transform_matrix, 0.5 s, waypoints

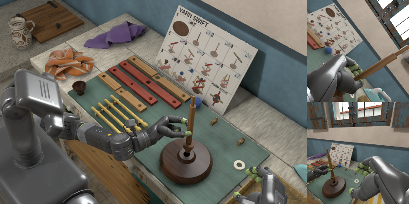R 386 -386 325, 13 70 -71, 94 14 31, 50, tips 15 14 124, 21 79 126, 4 79 125, -12 80 122, -28 82 109. L 496 -105 195, 55 -83 0, -83 -55 0, 13, tips 15 -33 124, 24 -61 125, 6 -61 125, -10 -43 56, -22 -42 51. Base. Camera -108 -576 1119, 48 50 -72, 73 -69 0
right matrix: -0.314 0.940 0.129 0.386 0.704 0.140 0.696 -0.386 0.636 0.310 -0.706 0.325; gripper: 0.050; thumb: 0.015 0.014 0.124; index: 0.021 0.079 0.126; middle: 0.004 0.079 0.125; ring: -0.012 0.080 0.122; little: -0.028 0.082 0.109
left matrix: -0.002 -0.834 0.552 0.496 0.003 -0.552 -0.834 -0.105 1.000 0.000 0.003 0.195; gripper: 0.013; thumb: 0.015 -0.033 0.124; index: 0.024 -0.061 0.125; middle: 0.006 -0.061 0.125; ring: -0.010 -0.043 0.056; little: -0.022 -0.042 0.051
base: 0.000 0.000 0.000

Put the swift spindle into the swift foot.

right matrix: -0.314 0.940 0.129 0.385 0.704 0.140 0.696 -0.386 0.636 0.310 -0.706 0.325; little: -0.027 0.083 0.110
left matrix: 0.004 -0.833 0.553 0.494 0.008 -0.552 -0.833 -0.103 1.000 0.008 0.004 0.175; gripper: 0.000; thumb: 0.017 -0.056 0.115; index: 0.022 -0.048 0.121; middle: 0.006 -0.050 0.120
